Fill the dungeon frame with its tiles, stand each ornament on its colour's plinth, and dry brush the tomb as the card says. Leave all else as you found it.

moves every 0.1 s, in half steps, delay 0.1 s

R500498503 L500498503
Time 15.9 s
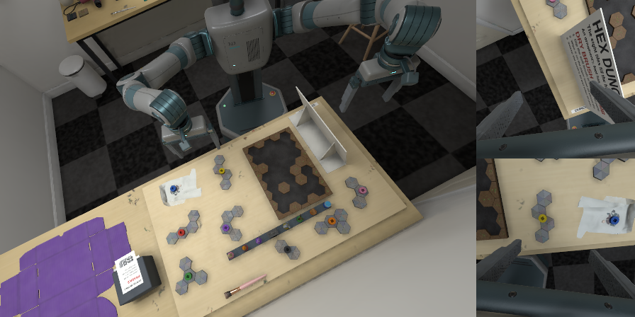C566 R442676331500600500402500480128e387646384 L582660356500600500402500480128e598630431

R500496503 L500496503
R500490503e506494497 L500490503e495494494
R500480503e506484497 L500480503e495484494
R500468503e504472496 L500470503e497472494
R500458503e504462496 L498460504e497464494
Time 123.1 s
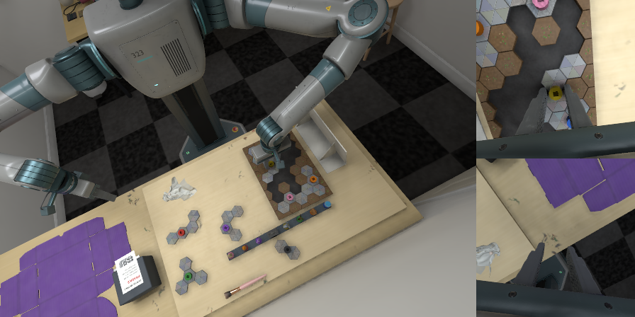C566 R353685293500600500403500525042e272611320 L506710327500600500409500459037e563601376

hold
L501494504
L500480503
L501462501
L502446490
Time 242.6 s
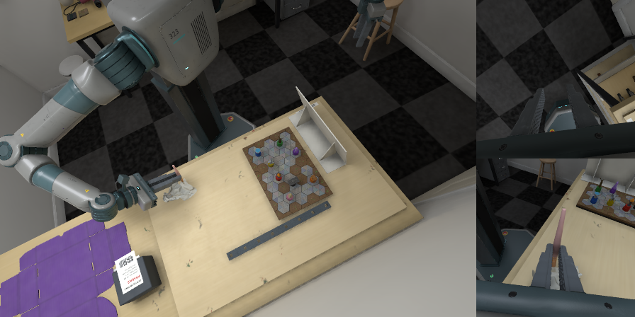C566 R416695314559560554568499427012e306636321 L606685454500600499501499400042e562605526

R512502486e515480469
R525500471e526462446
R532500464e535456435
R529500467e530466447
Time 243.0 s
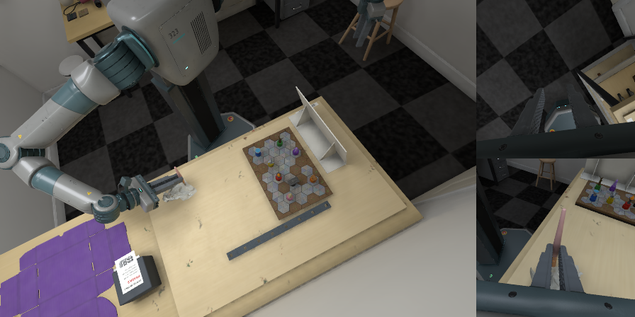C566 R418696313559560554568500427012e308632317 L606685454500600499501499400042e562605526

R519500479e519480468
R506500495e507490488
R487500515e493494510
R472500532e475486529
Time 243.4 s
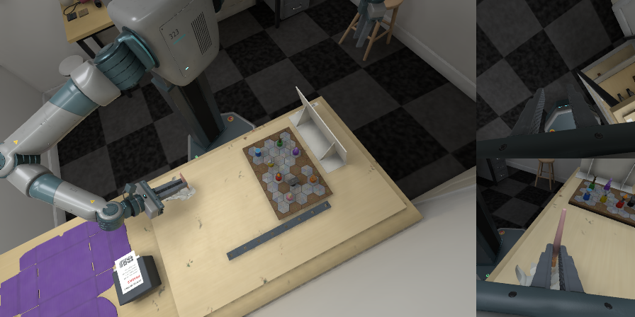C566 R422696308559560555568500427012e312628310 L606685454500600499501499400042e562605526

R465500538
R466500534
R478500523
R491500508
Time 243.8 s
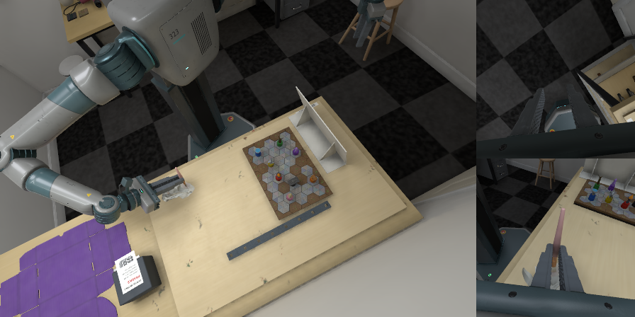C566 R418696313559560554568499427012e308626315 L606685454500600499501499400042e562605526

R510500488e518486472
R525498471e530476453
R532498464e537468443
R529500470
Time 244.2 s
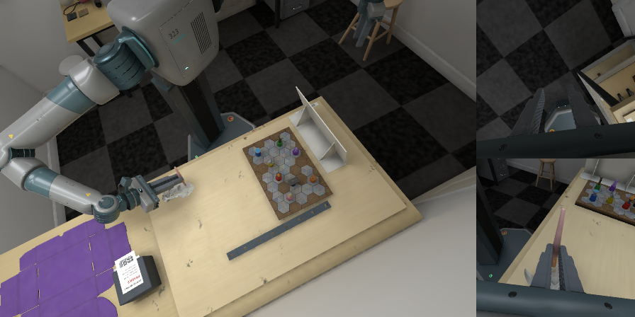C566 R418696312559560555568500427012e309625313 L606685454500600499501499400042e562605526

R518500481
R504500496
R485500514
R471500530e475492529
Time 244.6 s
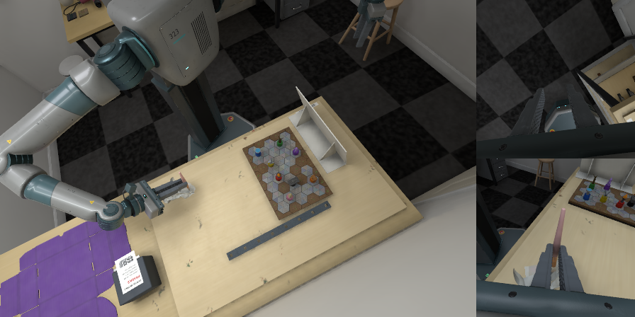C566 R422696308559560555568500427012e313622307 L606685454500600499501499400042e562605526

R466500537e471492536
R469500534
R481500523
R488496511
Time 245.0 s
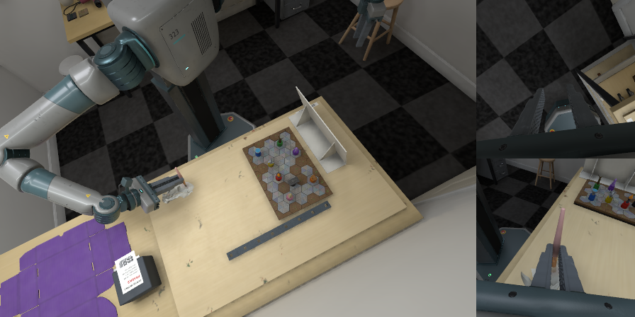C566 R417696313559560554568499427012e309621313 L606685454500600499501499400042e562605526

R496486504
R499472501
R499464501
R497466503
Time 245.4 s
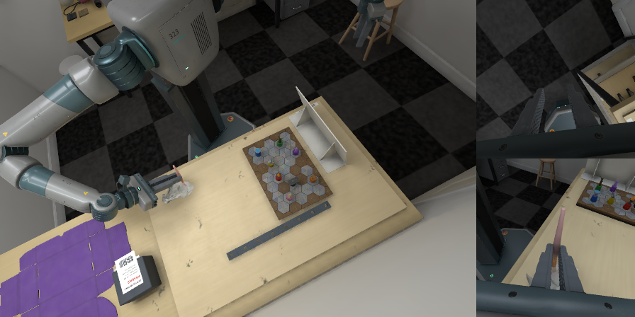C566 R416694314559560554568500427011e308620315 L606685454500600499501499400042e562605526

R499476501
R499488501
hold
hold
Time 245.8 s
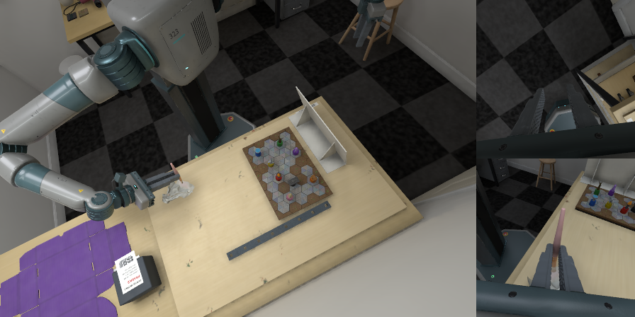C566 R416690314559560554568499427011e307620316 L606685454500600499501499400042e562605526

R499512501
R499524501e509504489
R499534501e510510488
R499534501
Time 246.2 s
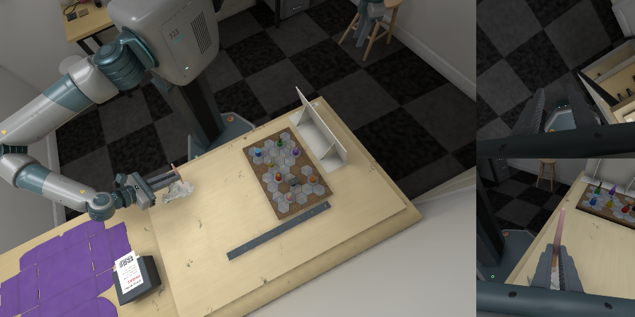C566 R416692315559560555568500427012e307620315 L606685454500600499501499400042e562605526

R499524501
R501512499
R513502485
R526500470
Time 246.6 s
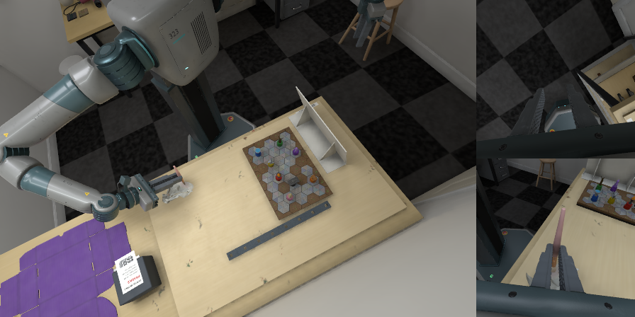C566 R416696314559560555568500427011e308621314 L606685454500600499501499400042e562605526

R532500464
R529500467
R518500481
R506500495
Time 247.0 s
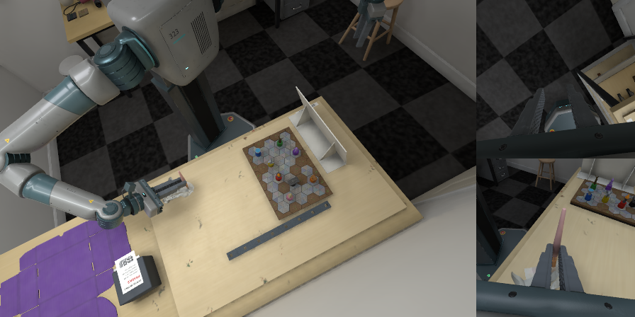C566 R422696309559560555568500427011e313620308 L606685454500600499501499400042e562605526

R487500515e490488510
R471500530e478488526
R463500537e473490533
R466500534e478500532
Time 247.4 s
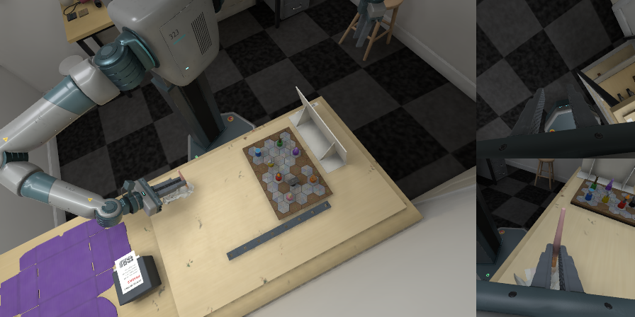C566 R420696311559560554568499427011e312619308 L606685454500600499501499400042e562605526

R478500523e485498519
R490498512e496500507
R496486504
R499472501
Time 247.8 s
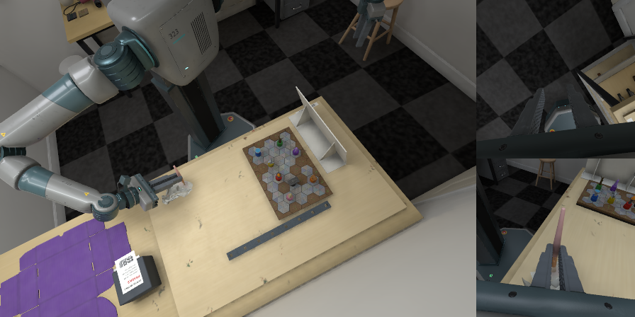C566 R416696314559560554568499427011e309618313 L606685454500600499501499400042e562605526

R499464501
R499464501
R499476501
hold
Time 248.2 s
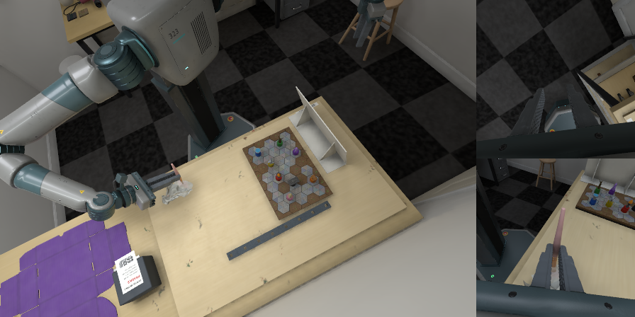C566 R416691314559560554568499427011e308618315 L606685454500600499501499400042e562604526

R499496501
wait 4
R500498503
R501498501
hold
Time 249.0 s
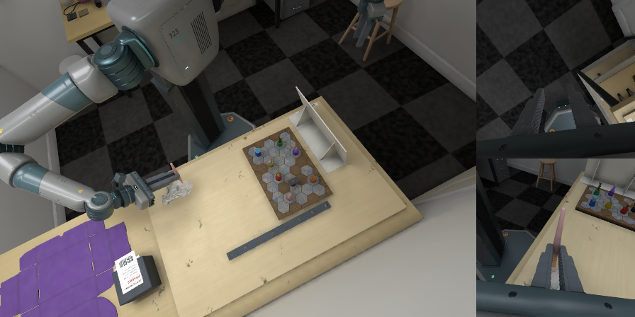C566 R416690314559560554568500427011e307618315 L606685454500600499501499400042e562604526

hold
hold
R499512501
R499526501
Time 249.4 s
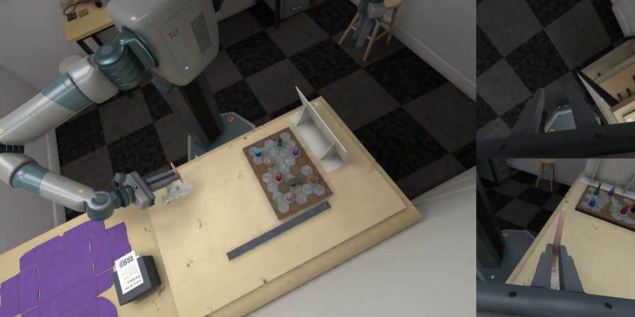C566 R417690314559560554568500427011e307617315 L606685454500600499501499400042e562604526

R497534503e510508488
R497534503501500501500
R499522501
R500512500
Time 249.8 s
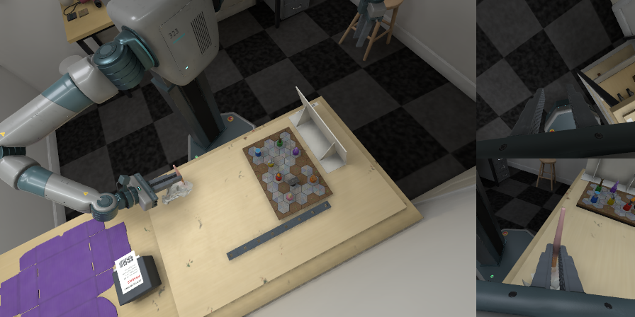C566 R416695315559560555568500427011e309618313 L606685454500600499501499400042e562604526

R509502489
R518500478
R522500474
R522500477
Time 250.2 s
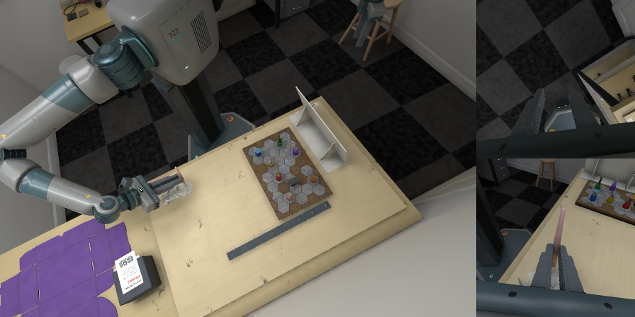C566 R418696313559560555568501427011e310618311 L606685454500600499501499400042e562604526

hold
R504500496
R488500511
R478500523
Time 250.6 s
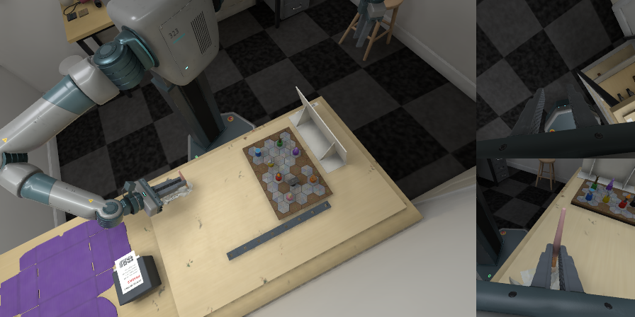C566 R421696310558560555568501427011e313618307 L606685454500600499501499400042e562604526

R474500527e475506532
R477500525e482506525
R485500516e490506515
R491496508e496502507
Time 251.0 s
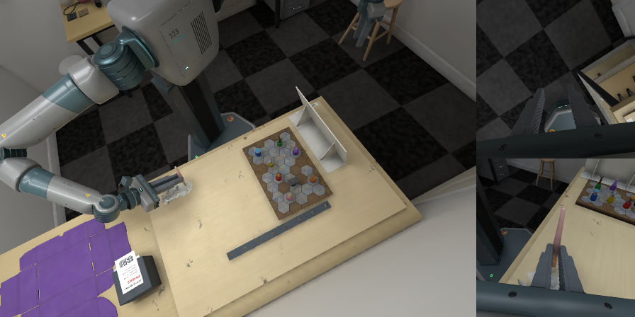C566 R417696314558560554568500427011e310619312 L606685454500600499501499400042e562605526

R496480504e493500510
R499456501
R510420502500502500500
R525398501
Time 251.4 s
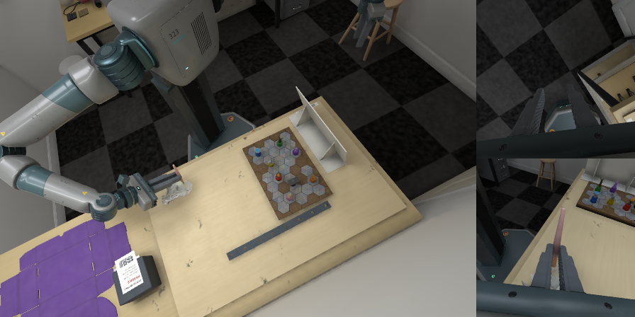C566 R416692314558560554568500427011e308619314 L606685454500600499501499400042e562605526

R562400499500506497500
R596422498502508496500e537496449
R630452496503512494500e564502419
R649476492503514494500
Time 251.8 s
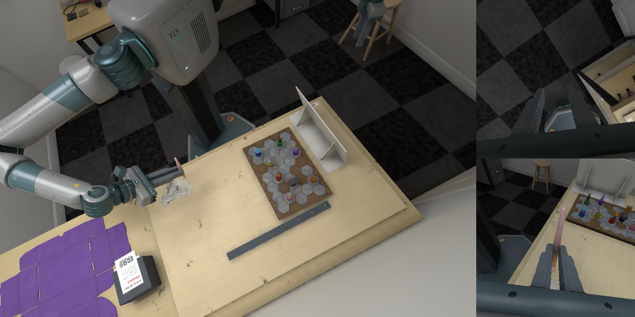C566 R427677314561560552565500424011e309616312 L606685454500600499501499400042e562605526

R657490492502516496500
R662496494502516496500
R663496495502516496500
R663496495502516493500
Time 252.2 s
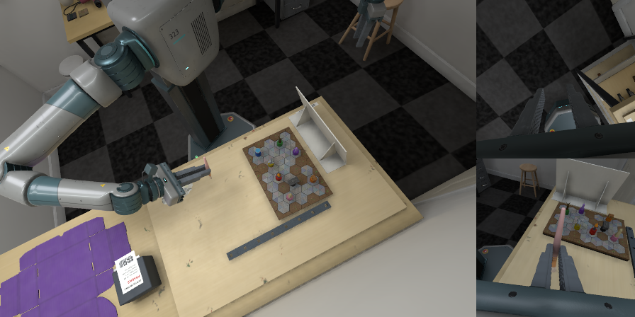C566 R454675313565558548559500419011e325616294 L606685454500600499501499400042e562605526

R663496493502518493500
R662496491502518493500e647488420
R660496493503516494500e654482427
R660496493503516494500e663474440
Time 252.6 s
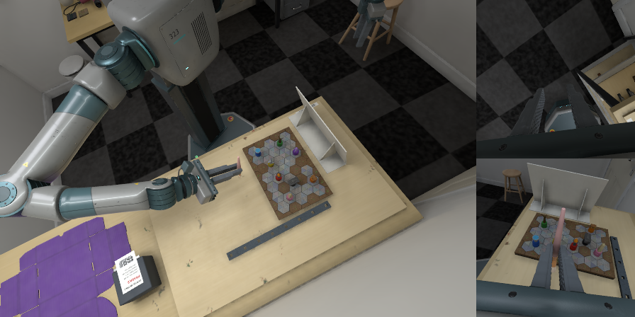C566 R482675312571555543552500414011e349615279 L606685454500600499501499400042e562605527

R657498492502516496500e659476450
R650498494500516494500e657474463 Le502494496
R629504494500512494500e638474475
R602512495500510494500e612482485 Le501502499
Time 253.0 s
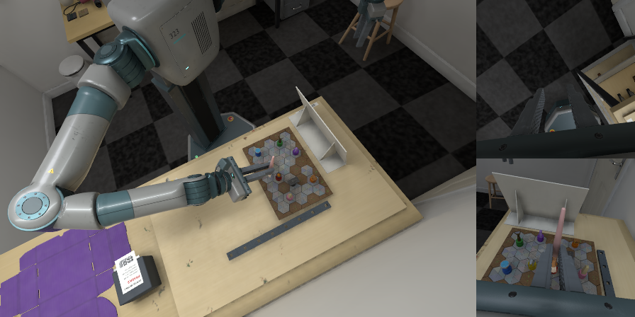C566 R508675311576553538545500411011e375611270 L606685454500600499501499400042e561604527

R565522494502508496500e581496493
R534530495
R511522498
R501512499
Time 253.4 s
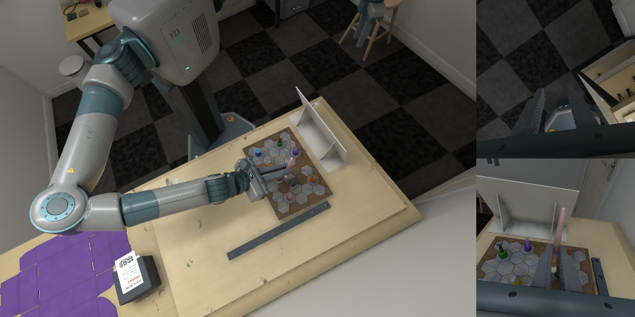C566 R519679310578551536541501409011e390609268 L606685454500600499501499400042e561605527

hold
hold
hold
R494512500502500496500
R492524500503500492500
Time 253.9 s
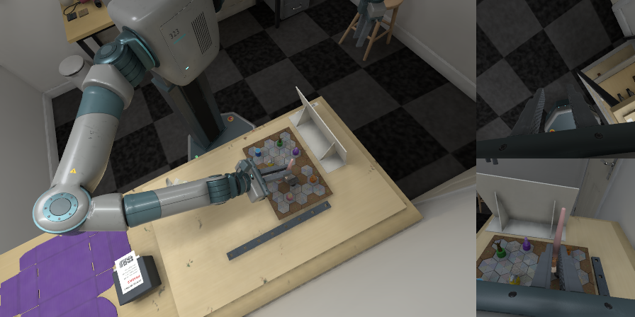C566 R520680310578551535541500409011e392610268 L606685454500600499501499400042e561605527

R489534500505500490500
R490532498503500489500
R496522496
R503510497
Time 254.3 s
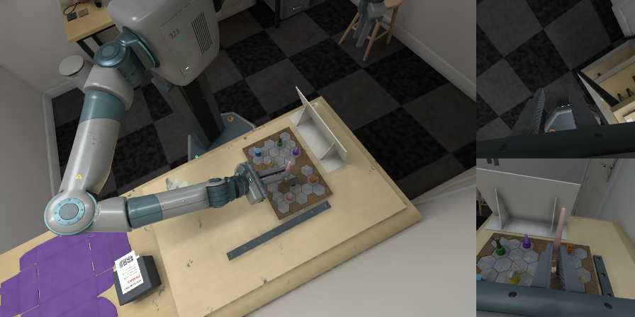C566 R519685310580547537541500409011e387620269 L606685454500600499501499400042e561605527

R521500505
R535498514
R546498520
R542498518
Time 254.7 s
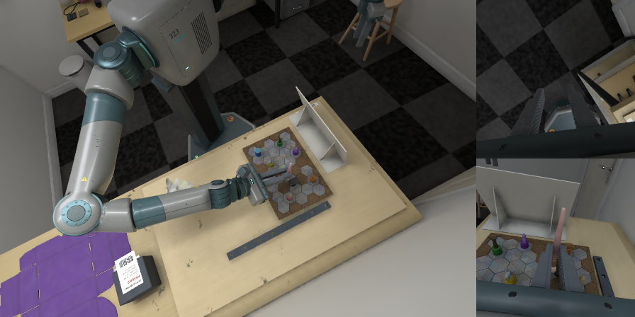C566 R521686310581545537541500409011e389624269 L606685454500600499501499400042e561605527

R515498508
R483498494
R458498482
R453498481
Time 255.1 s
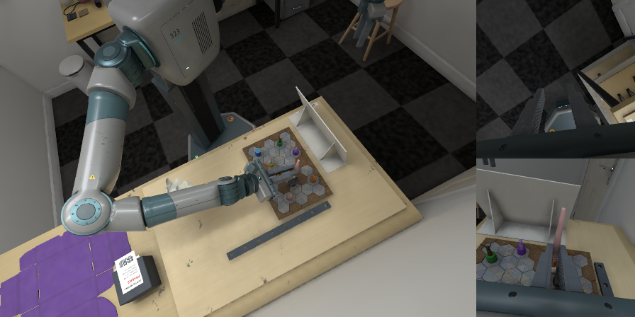C566 R526686312581546536541500409011e395621268 L606686454500600499501499400042e561605527

R480498494
R512498510
R539498521
R542498521
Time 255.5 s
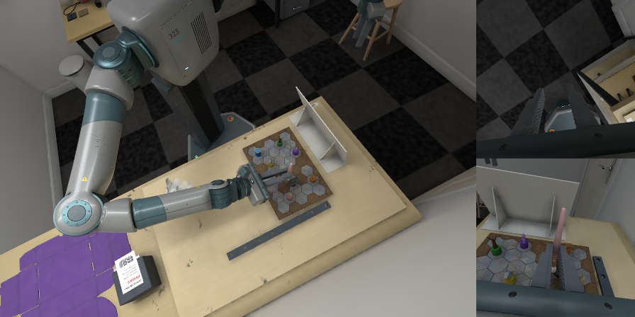C566 R521686310581545537541500409011e390623269 L606685454500600499501499400042e561605527

R515498508
R482496492
R457498480
R453498481
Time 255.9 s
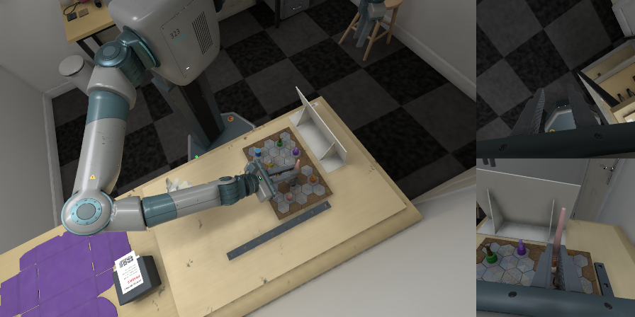C566 R526686312581546537541500409011e395621268 L606686454500600499501499400042e561605527

R480498494
R514498509
R539498521
R546498523
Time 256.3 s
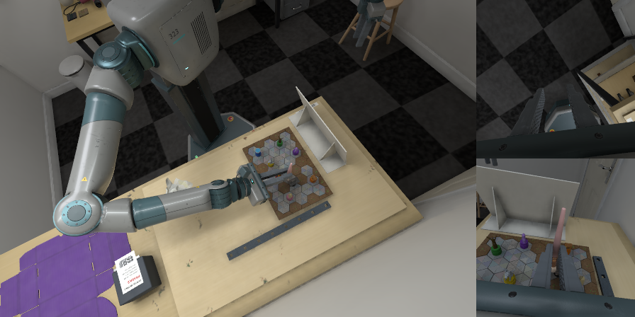C566 R521686310581545537541500409011e390623269 L606685454500600499501499400042e561605527

R536498521
R525496515
R514496500e514510500
R508498485
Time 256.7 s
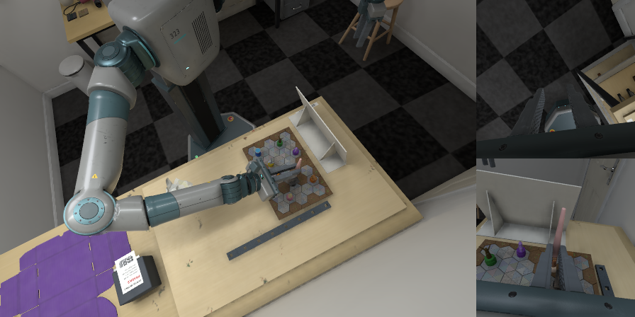C566 R529686313581545537541500409011e399619268 L606686454500600499501499400042e561605527

R508498465
R510498458
R501498480
R490498510
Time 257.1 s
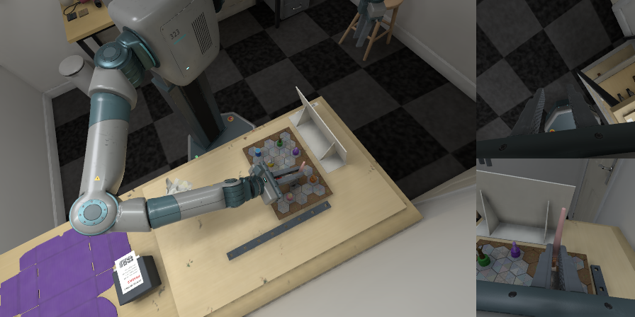C566 R531686309581546537541500409011e398626269 L606685454500600499501499400042e561605527

R494498508
R503498489
R500498494
R491500514
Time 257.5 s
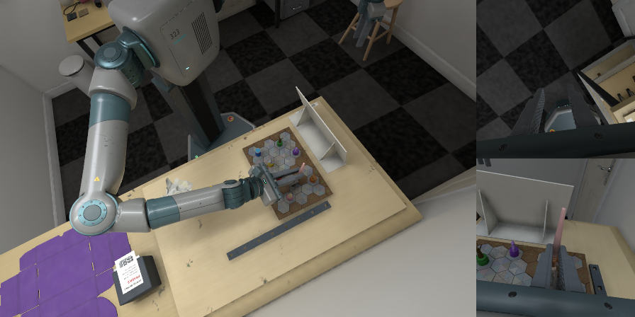C566 R531686309581545536541499409011e397626269 L606685454500600499501499400042e561605527

R494498508
R503496489
R500496494
R491498514
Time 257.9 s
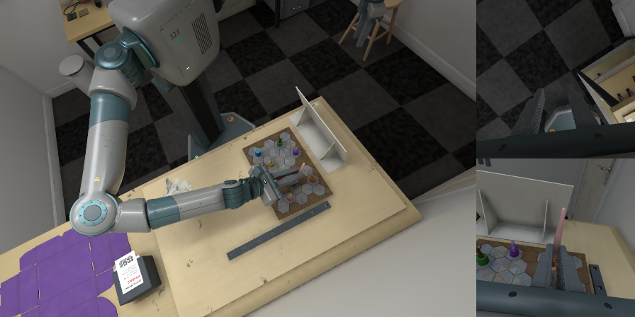C566 R531686309581545536541499409011e397626269 L606685454500600499501499400042e561605527

R494500508e499508501
R506498483e498528504
R515498467
R517498468
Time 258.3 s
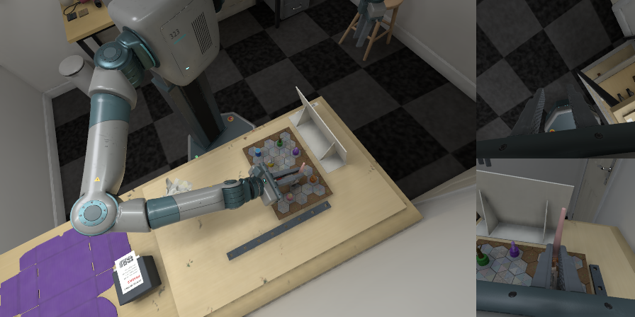C566 R531686309581545536541499409011e397627269 L606685454500600499501499400042e561605527

R512498481
hold
hold
hold
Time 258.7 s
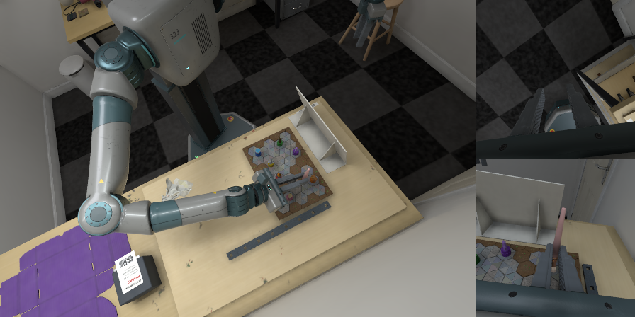C566 R533686304581545537541500409011e397631270 L606685454500600499501499400042e561605527

hold
hold
R492498500
R484498498
R471498492
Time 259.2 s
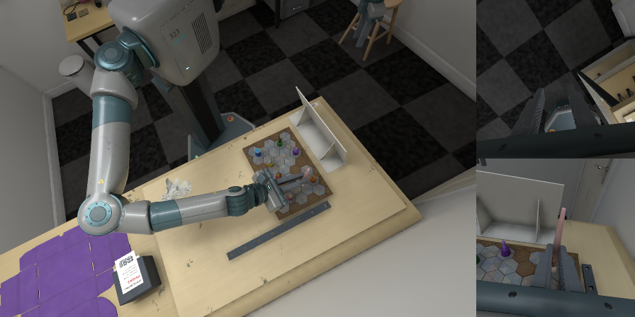C566 R533686304581545537541500409011e397631270 L606685454500600499501499400042e561605527

R459498486
R451498483
R454498483
R479498495
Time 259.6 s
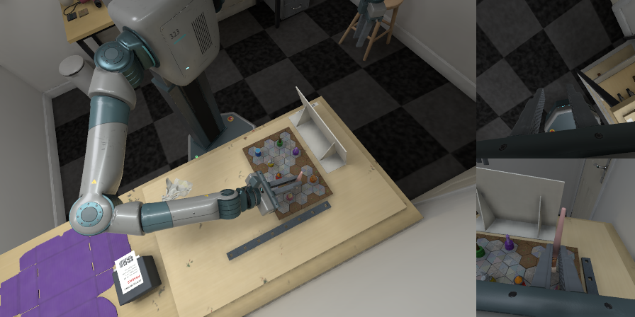C566 R527686302581545536541499409011e391631270 L606685454500600499501499400042e561605527

R512498507
R538498520
R542498521
R515498508
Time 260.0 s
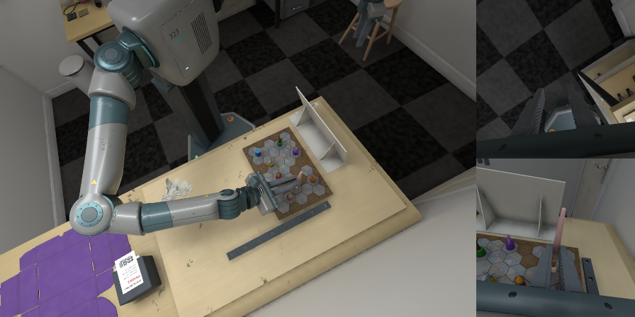C566 R529686303581545537541500409011e391632270 L606685454500600499501499400042e561605527

R483498494
R458498482
R453498481
R479498495
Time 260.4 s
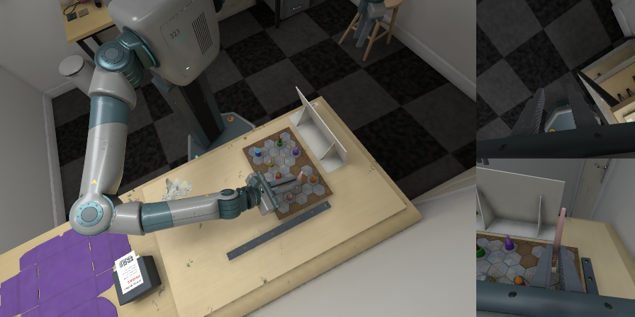C566 R527686302581545536541499409011e391631270 L606685454500600499501499400042e561605527

R512498507
R538498520
R543498520
R515498508
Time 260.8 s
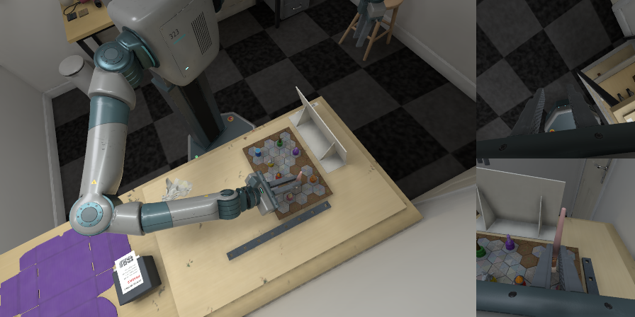C566 R529686303581545537541500409011e391632270 L606685454500600499501499400042e561605527

R483496494
R457498483
R448498480
R458498482
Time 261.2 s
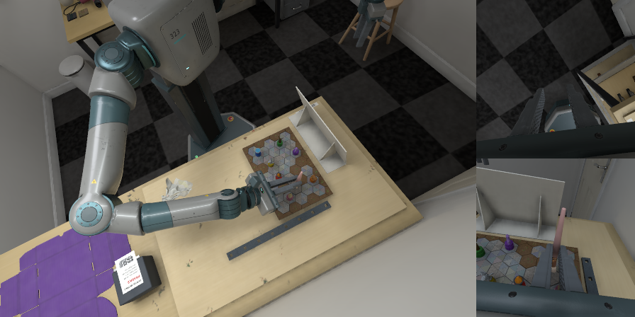C566 R527686302581545536541499409011e391631270 L606685454500600499501499400042e561605527

R469498485
R482498501
R489498518
R489498538
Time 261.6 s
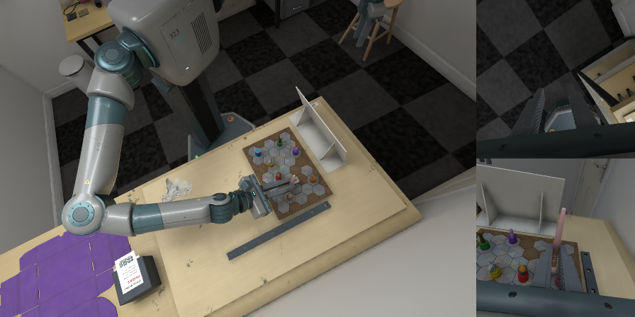C566 R522686300581545537541500409011e385632270 L606685454500600499501499400042e561605527

R484496545
R494498520
R505498490
R503498494
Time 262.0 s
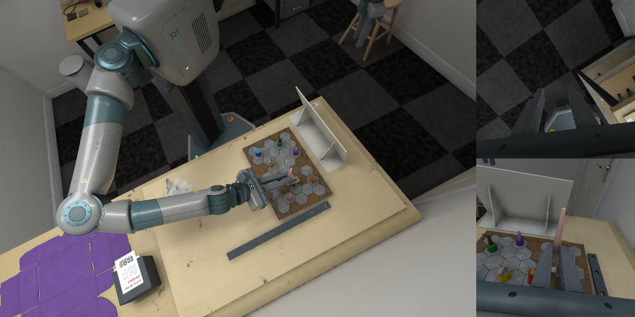C566 R520686305581545536541499409011e385629270 L606685454500600499501499400042e561605527

R491498514
R493498510
R503498489
R502498493
